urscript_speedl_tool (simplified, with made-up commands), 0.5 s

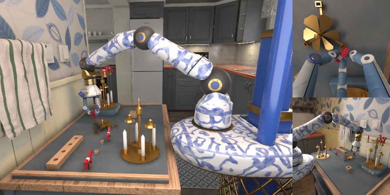R -267 301 856, 10 99 -9, -73 13 67, 5, tips 0 -11 146, 6 8 143, -7 8 143. Camera 1191, 0 25 97, 100 1 0

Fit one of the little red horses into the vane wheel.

speedl(in_tool([0.006, 0.003, 0.022, 0.02, 0.00, 0.02]), a=5)
rq_move(255)
set_thumb([0.000, 0.000, 0.000])
set_index([0.000, 0.000, 0.000])
set_middle([0.000, 0.000, 0.000])
